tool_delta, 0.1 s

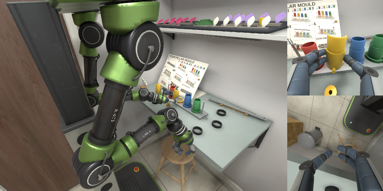R 157 623 450, 10 99 3, -86 7 51, 13, tips 0 -16 146, 12 14 147, -12 14 147. L 185 540 860, 85 18 49, 46 19 -87, 39, tips 0 28 145, 12 -29 147, -12 -28 146. Base. Camera 1484, -4 52 85, 100 8 0

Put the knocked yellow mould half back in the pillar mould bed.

R500500500500500500499t500500500i500500500m500500500 L497499516509497479485t500486496i500513497m500512497 B500500500
